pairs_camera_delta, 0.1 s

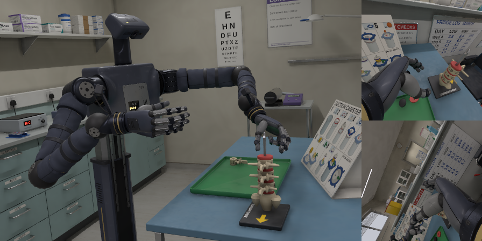R -18 -36 1018, 88 -30 36, 43 21 -88, 96, tips 15 -12 123, 21 106 124, 4 106 125, -13 107 122, -28 104 102. L 294 90 1227, -23 85 -48, -91 0 42, 60, tips 15 -9 124, 24 -85 126, 6 -84 125, -10 -40 66, -21 -39 60. Camera 492, -7 -98 -17

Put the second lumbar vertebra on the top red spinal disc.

R: position x=+0 y=+0 z=+0 | L: position x=+11 y=+9 z=+55 rotation rx=-7.4 ry=-0.1 rz=+3.3 grip=-4 thumb thumb_x=+0 thumb_y=-3 thumb_z=+0 index index_x=+0 index_y=+1 index_z=+0 middle middle_x=+0 middle_y=+2 middle_z=+0 ring ring_x=+0 ring_y=+0 ring_z=+0 little little_x=+0 little_y=+0 little_z=+0
